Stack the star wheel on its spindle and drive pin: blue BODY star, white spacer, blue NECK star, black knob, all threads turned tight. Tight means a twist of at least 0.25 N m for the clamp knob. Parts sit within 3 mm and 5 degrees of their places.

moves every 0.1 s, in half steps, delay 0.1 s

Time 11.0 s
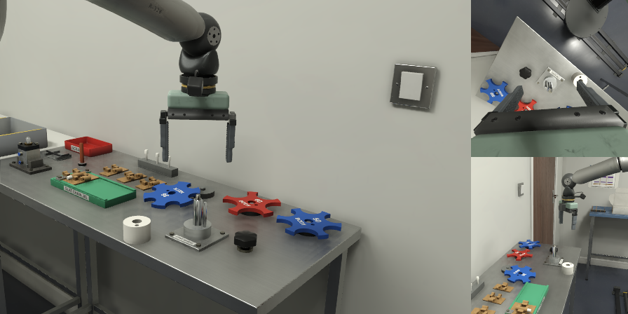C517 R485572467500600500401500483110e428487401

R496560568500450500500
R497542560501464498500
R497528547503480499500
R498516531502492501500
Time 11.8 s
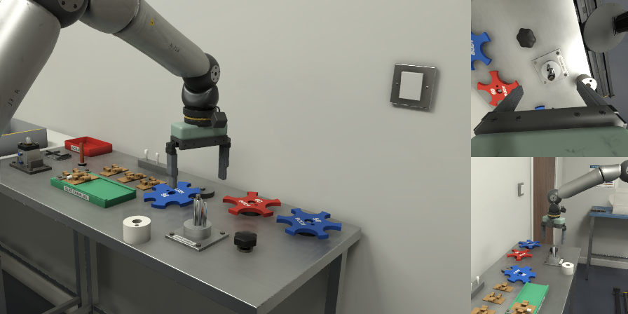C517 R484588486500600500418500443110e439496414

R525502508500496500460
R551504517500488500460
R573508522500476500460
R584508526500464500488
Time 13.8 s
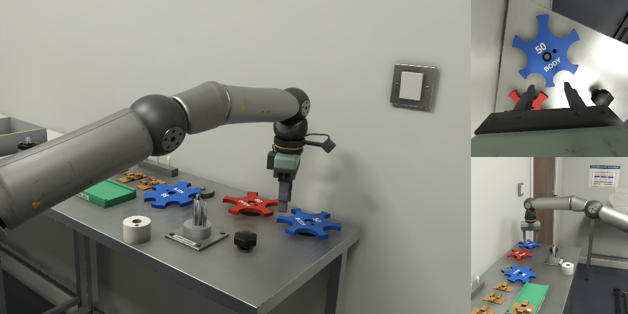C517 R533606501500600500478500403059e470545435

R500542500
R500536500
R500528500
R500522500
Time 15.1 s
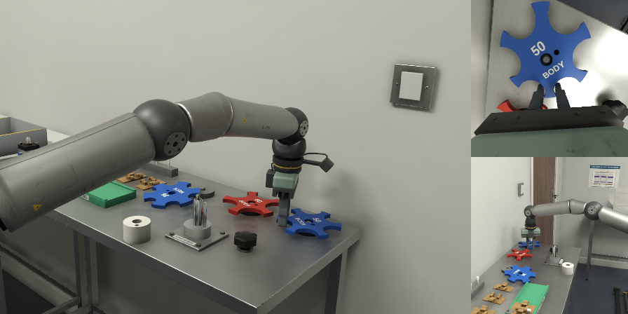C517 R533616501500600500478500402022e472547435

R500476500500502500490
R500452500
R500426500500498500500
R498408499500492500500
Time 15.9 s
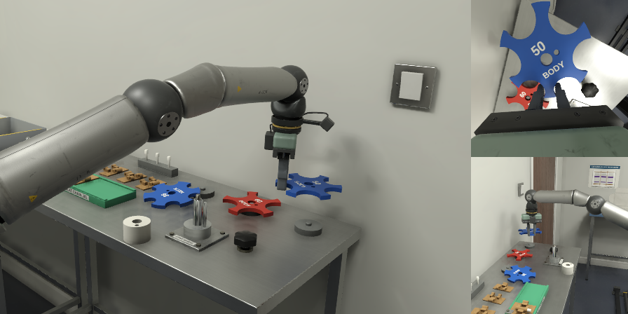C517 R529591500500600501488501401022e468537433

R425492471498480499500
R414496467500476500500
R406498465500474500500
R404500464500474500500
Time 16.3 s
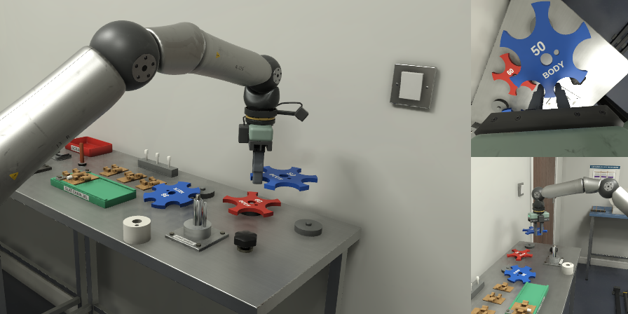C517 R513588494500600500505500400022e460515421

R406500465500476500500
R406498465499476502500
R406500465499474502500
R410500466498476499500
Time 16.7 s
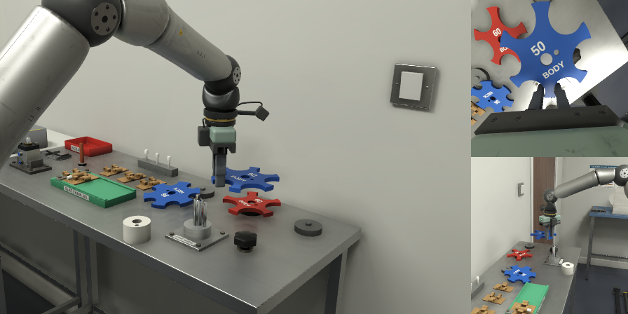C517 R492588486500600501524501403022e449500411

R420502469498482499500
R432506476500490500500
R451512482499496502500
R472520489499498502500
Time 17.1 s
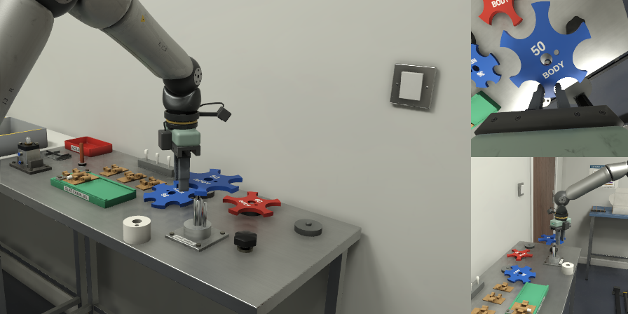C517 R473589478501600500537500407022e438492404

R491520497
hold
R500500500
hold
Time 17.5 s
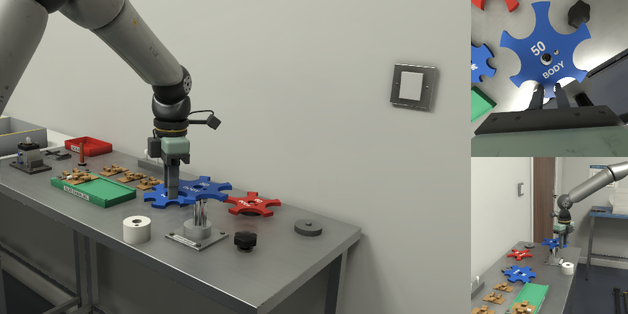C517 R471592477500600500538500408022e438492404

hold
R499516502
R499530502
R500530500
R501522498
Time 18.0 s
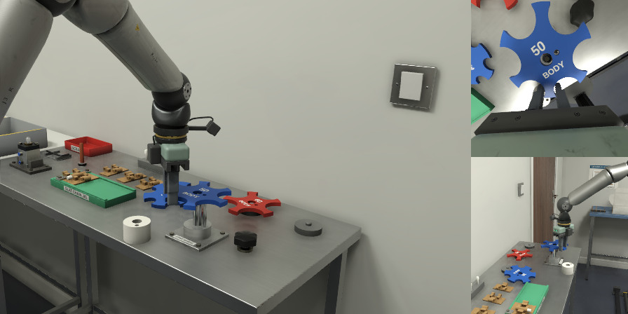C517 R471597478500600500538500408022e440493406

R500528500
R498538499500500500500
R498546499
R498548499503500499500
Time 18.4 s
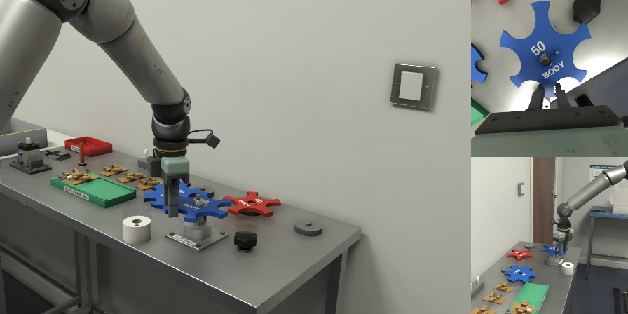C517 R471605477500600500538500408022e442495408

R498542499
R498530499
R498516499499500502500
hold
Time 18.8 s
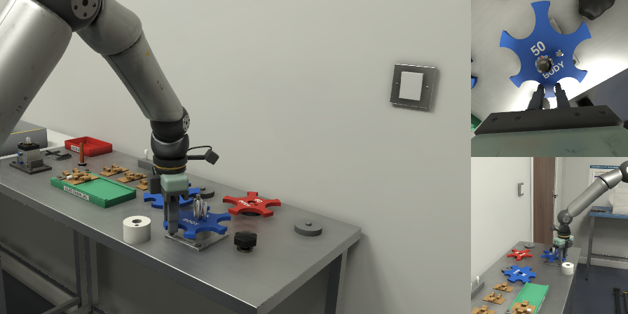C517 R471612477501600501538501408022e445497410

R498502499
hold
R498502499500500500532
hold
hold
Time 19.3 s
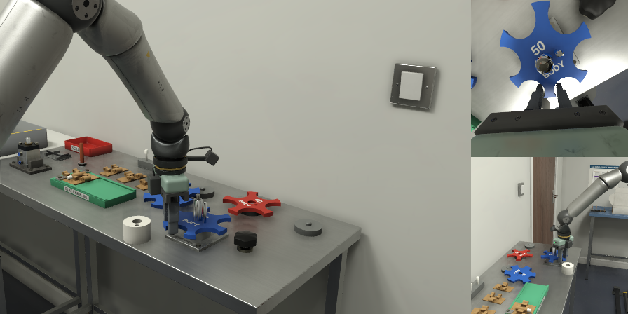C517 R470612477501600501538501408054e445497410

hold
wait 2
R500474500
R500446500
R500422500
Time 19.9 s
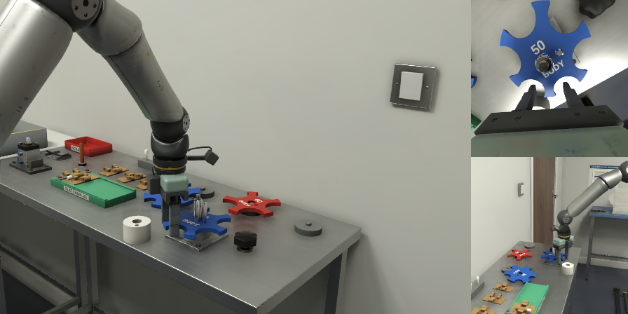C517 R471608477501600501538501408054e443495408

R496414501500502500500
R468426502500512500500
R439450505499524502522
R425490509497534501500
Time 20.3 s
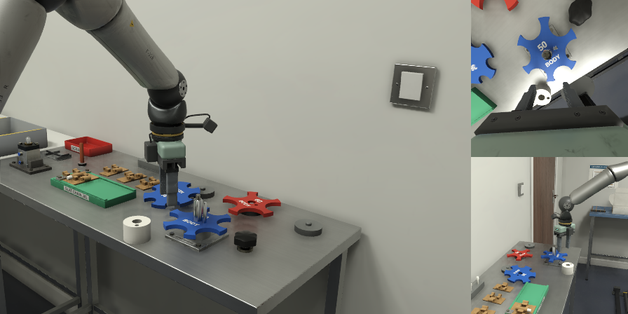C517 R468593477501600501534501406054e436491404

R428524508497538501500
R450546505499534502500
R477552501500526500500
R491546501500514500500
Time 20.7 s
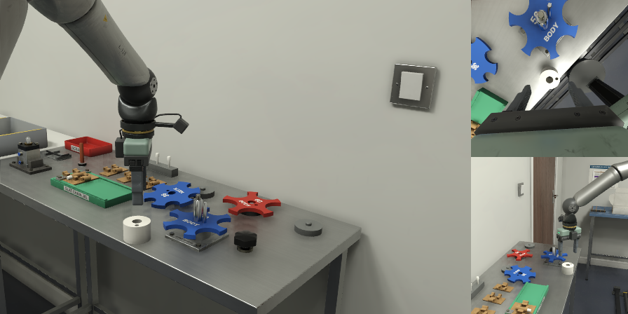C517 R453596479500600500509500400076e430489406

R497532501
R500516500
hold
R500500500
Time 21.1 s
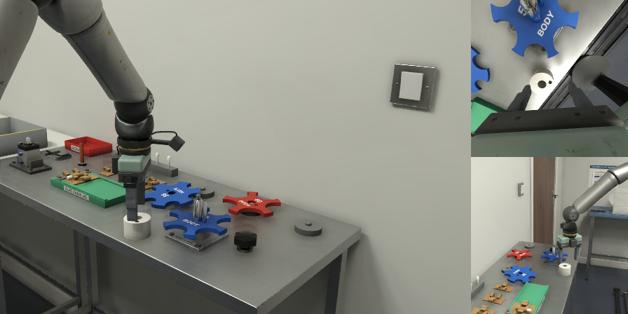C517 R452603479500600500503500400076e432491409

hold
R501500504
R497500522
R493500542
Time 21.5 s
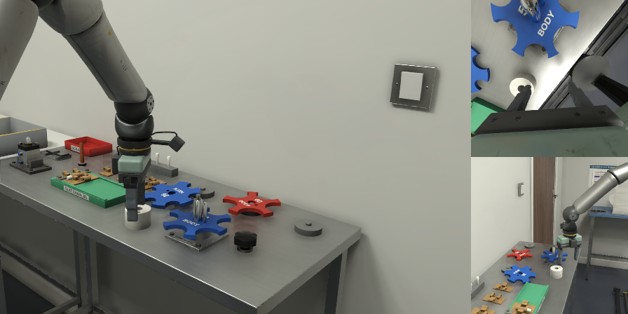C517 R452603480500600500503500400076e433492410

R491500552500498500500
R492500550
R493500540500498500500
R495498528
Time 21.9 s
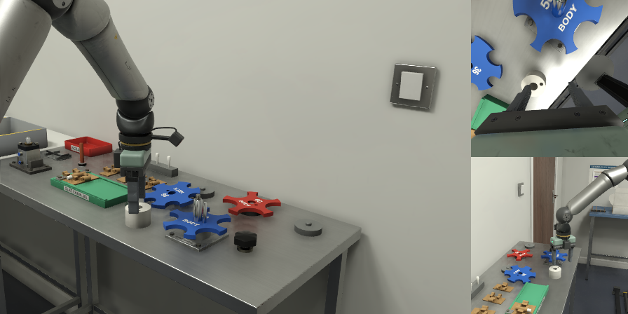C517 R451603490500600500503500400076e435495415

R498500514
R501500504
hold
hold
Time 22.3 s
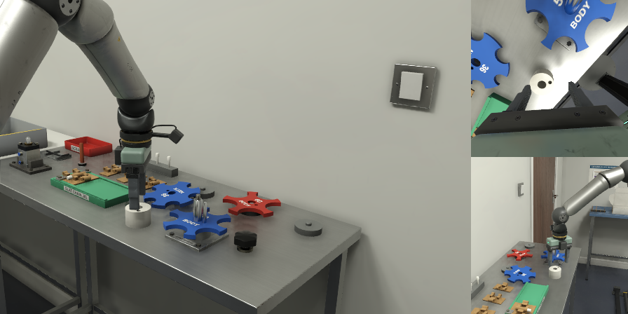C517 R450603493500600500504500400076e435496418

R496512518500496500500
R494524532500492500500
R496536524
R499542508
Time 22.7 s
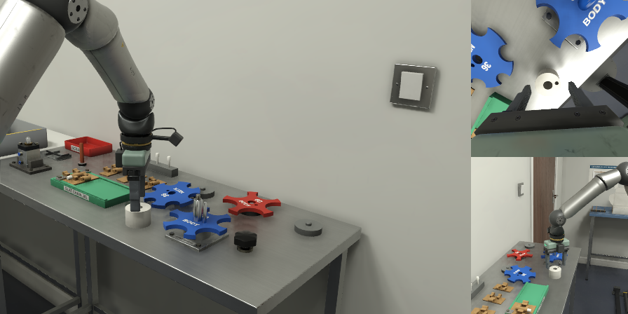C517 R449608498500600500508500400076e437500423

R499538502500500500500
R500530500
R501514498
R500504500
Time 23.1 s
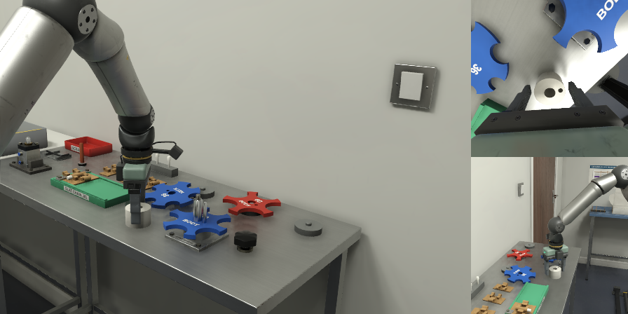C517 R449614498500600500508500400076e438502425

hold
hold
R500500500500500500460
R500500500500500500460
R500500500500500500460
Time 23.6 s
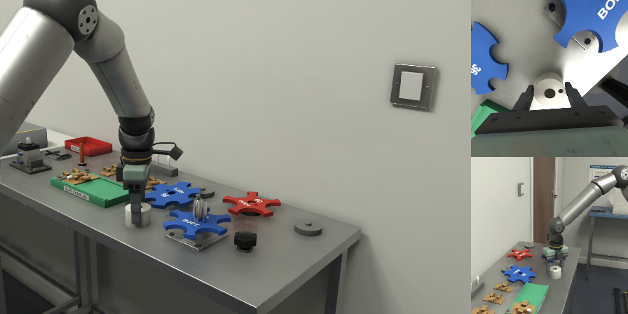C517 R449614498500600500508500400057e439502426

R500500500500500500490
R500496500500500500490
R500474500500500500490
R500448500500498500500
R503420499500492500500
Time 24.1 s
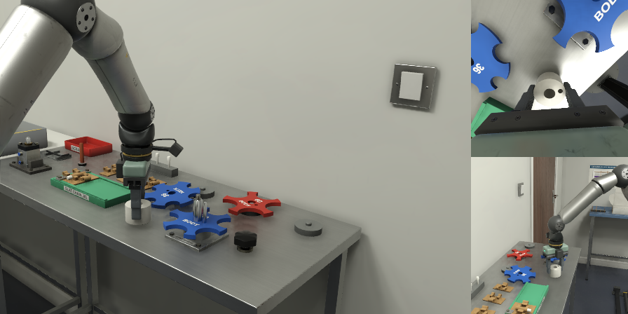C517 R449611498500600500508500400057e438502425

R509406497500482500500
R529406489500470500500
R551418479500460500500
R571440469500456500500
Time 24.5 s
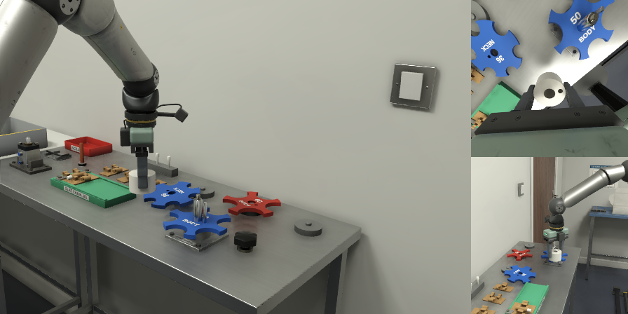C517 R454591496500600500525500403057e436496417

R584458462501456498500
R590476462501456498500
R590488462500458500500
R580500468500468500500
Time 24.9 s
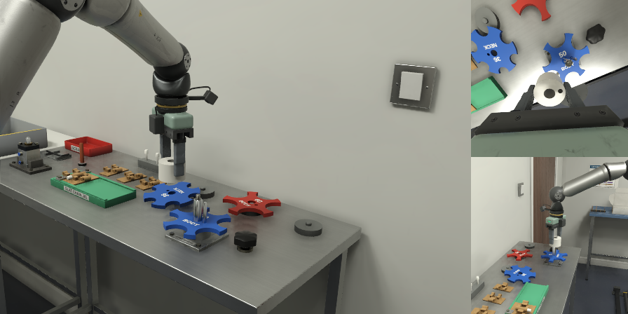C517 R472583488501600501556500417057e440494408

R564508473501480498500
R539518483
R520522492500498500500
R505516497
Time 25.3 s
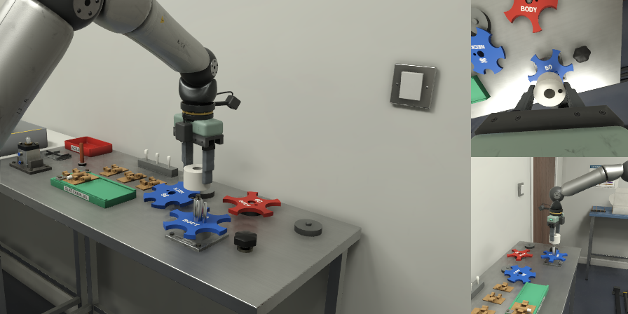C517 R484585483501600501566500425057e447496406

hold
hold
hold
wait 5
R499514502
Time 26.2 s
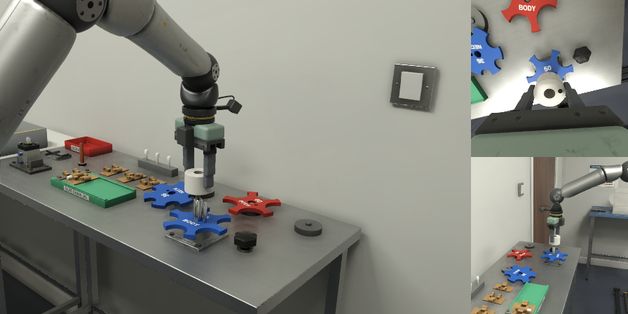C517 R484587483501600501566500425057e447497406

R500530500
R500530500
R498520499
R498520499
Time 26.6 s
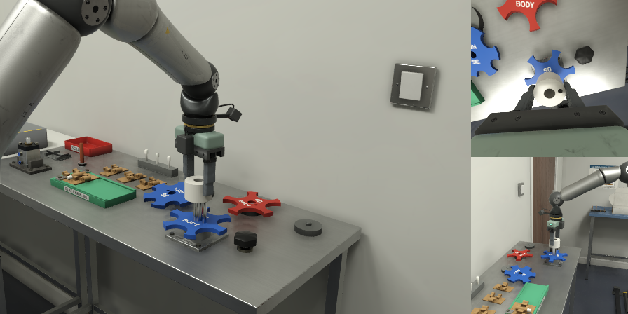C517 R484592483501600501566500425057e449498407

R500528500499500502500
R500538500
R500544500
R500536500
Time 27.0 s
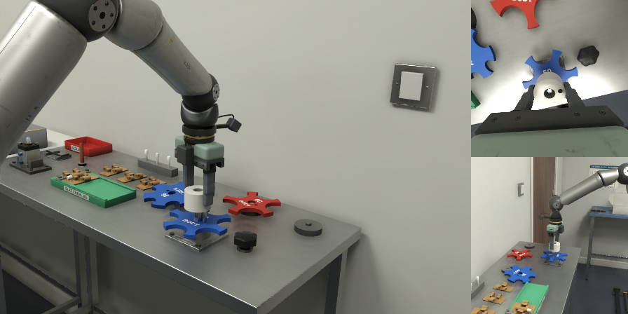C517 R484598483500600500566500425057e451500408

R500526500
R498512499
hold
hold
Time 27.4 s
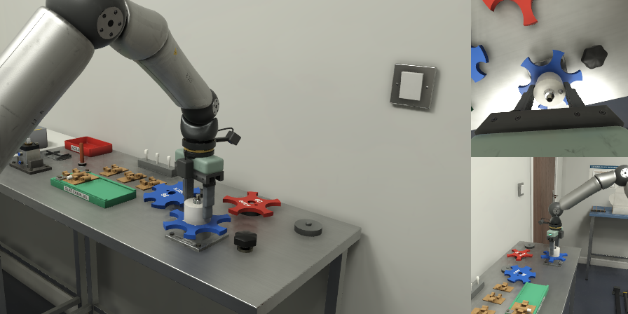C517 R484604483500600500566500425057e453502410

R500502500498500499515
hold
hold
hold
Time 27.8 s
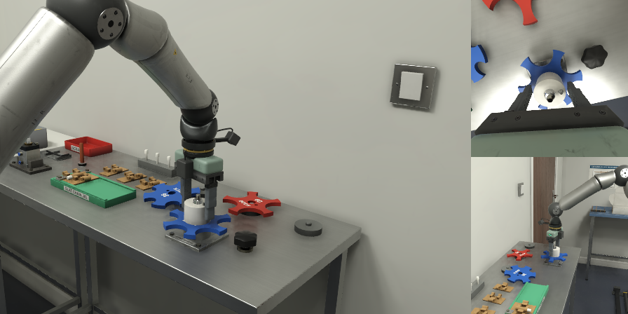C517 R484604483501600500566499425072e453502410

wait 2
R500472500
R497444503
R486432523
R475440544500500500536
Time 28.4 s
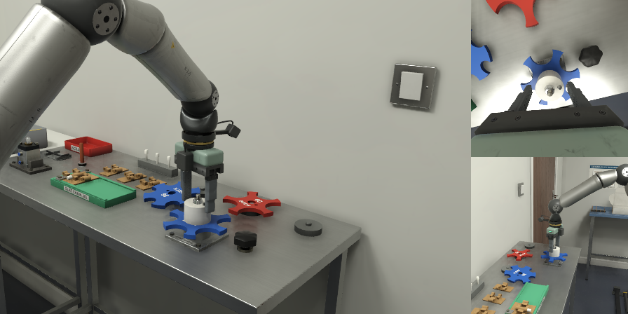C517 R484596484501600500566499425072e450500409

R461464567501502498500
R450488582504502495500
R447504590504502495500
R448508588504502495500
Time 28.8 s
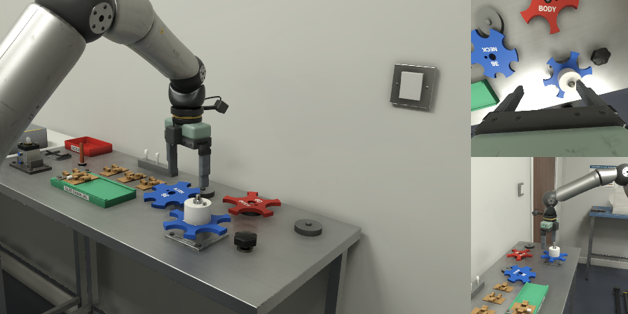C517 R476590497502600501566499425108e447501415

R450516587504504495500
R448524586504504495500
R451530585504502495500
R455534578503502497500
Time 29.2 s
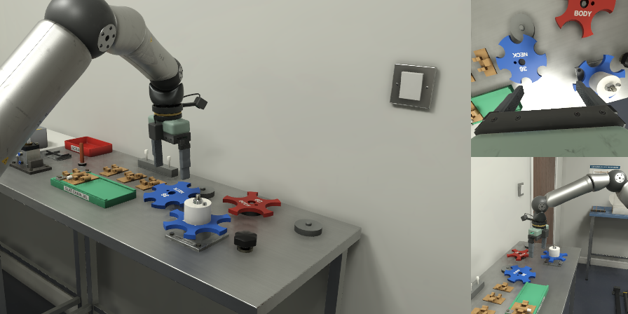C517 R464593516506600503564498423108e444509429

R465542560503502497500
R476546541
R487540521503500499500
R495532509
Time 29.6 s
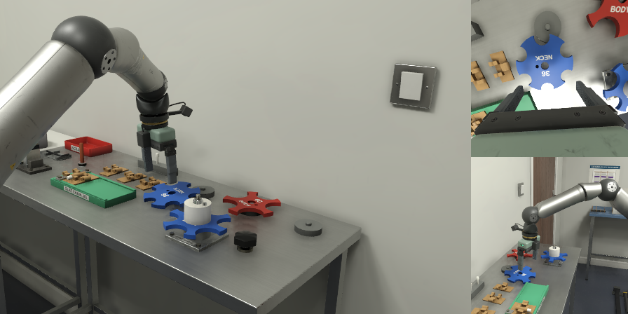C517 R456602530508600504563498422108e441518441

R499516502
R500506500
hold
hold
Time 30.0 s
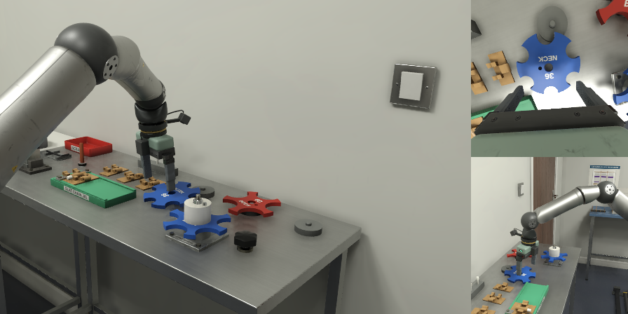C517 R456606531509599505563499422108e441519443

R500498500
hold
hold
R500498500
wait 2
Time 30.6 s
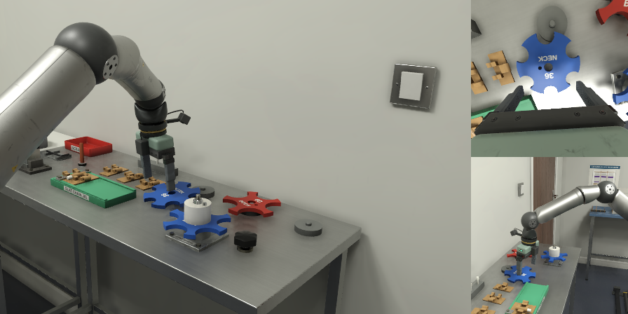C517 R456606531509599505563499422108e441519443

hold
R502518501502500501500
R504536501
R504544501502500501500
R501540503
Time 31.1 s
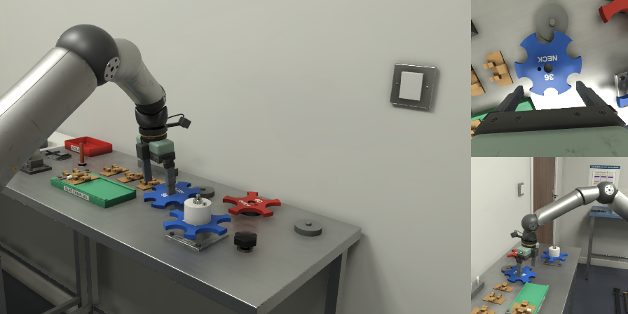C517 R456610531508599506563500422108e442520443

R503532503
R502522501
R500512500
hold
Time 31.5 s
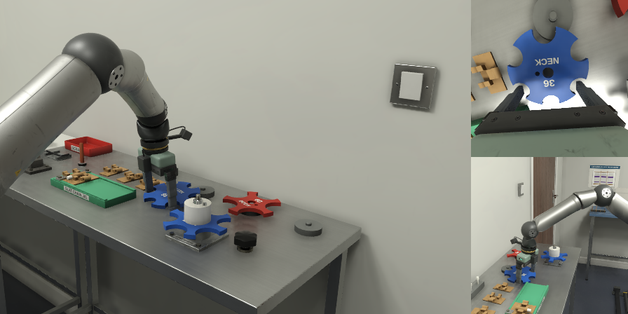C517 R457617532508599507563500422108e443523445

hold
hold
R500498500501500498460
R500500500500500500460
R500500500500500500460
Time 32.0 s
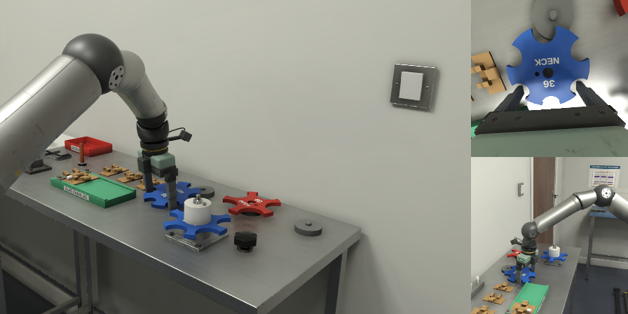C517 R457617532509599507563500422097e443523445

R502500501500500500490
R500486500500500500490
R500460500500500500490
R500434500501510503500
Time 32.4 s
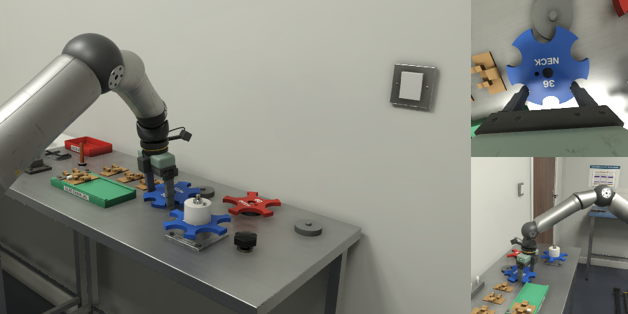C517 R457615532508599507563500422087e443522444

R501420498501528503500
R504422495503546503500
R506438489503558505500
R511456485502564507500
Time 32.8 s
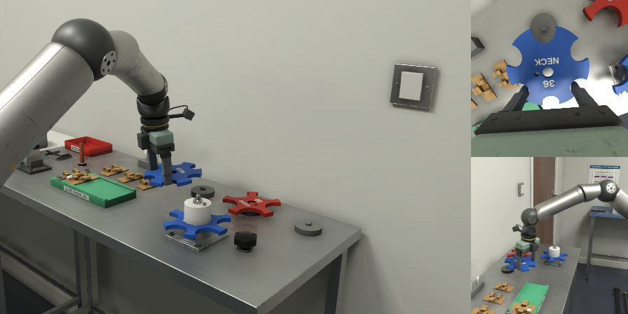C517 R457600531508599507546502411087e440517441

R514464482503566505500
R521468475503566505500
R524472472503566505500
R525478468503566505500
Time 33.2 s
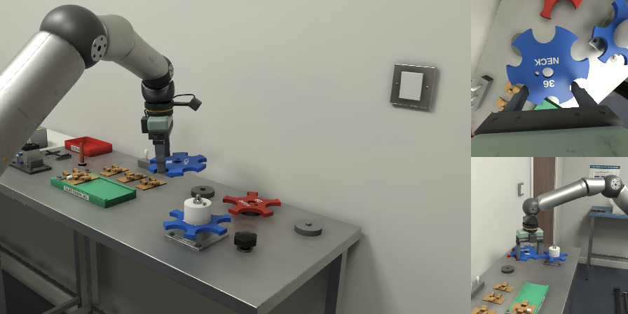C517 R461591526506600505491505401087e438511437

R525482468503566505500
R526486466501566504500
R526490466501566504500
R526492465501566503500
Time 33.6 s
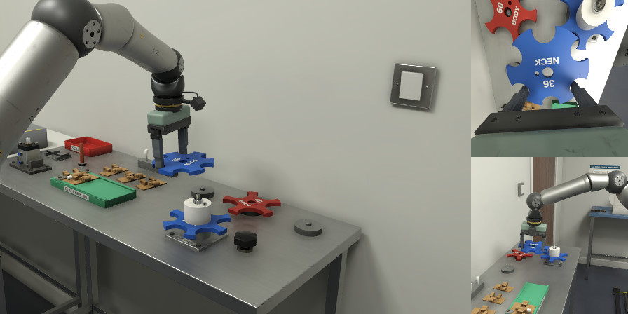C517 R466588519504600504443505418087e437507433

R528496465501566503500
R528498465499566504500
R528498465499566504500
R528498465501566503500
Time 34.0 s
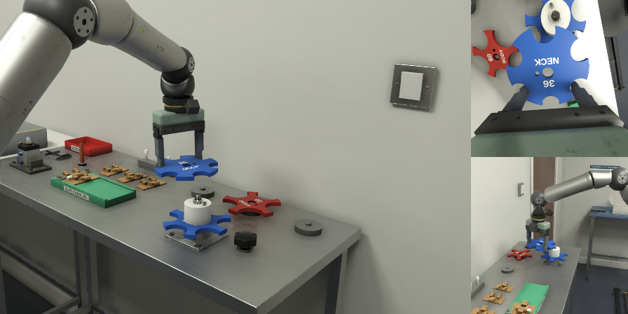C517 R473587511503600502410504457087e436504429

R526500465499566502500
R526500465499566504500
R526500465499566504500
R529498463499566502500
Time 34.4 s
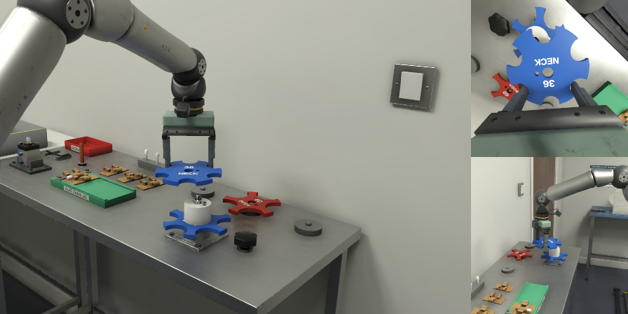C517 R479587503501600501400501507087e435502427

R529498463499566502500
R532502460499560502500
R536506455497550501500
R532512460497534501500
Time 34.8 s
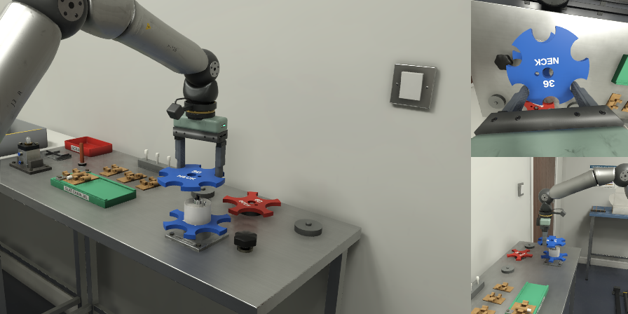C517 R485587496501600501412500548087e435500425

R521520475
R510520489500502500500
hold
R498500499500500500500
